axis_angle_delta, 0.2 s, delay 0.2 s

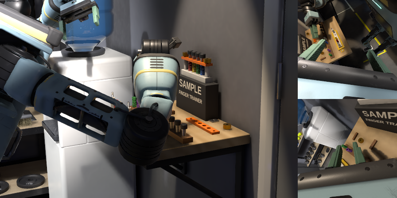R 501 -33 126, 29 81 -51, 69 -54 -47, 29. L 341 198 259, -16 -77 -61, -80 47 -38, 110. Camera -46 -1386 443, 35 90 -25, 93 -37 -2

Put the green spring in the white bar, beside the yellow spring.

right position: -1.9 6.2 0.0; rotation: -0.73 -0.27 0.63 9.8
left position: 0.0 0.0 0.0
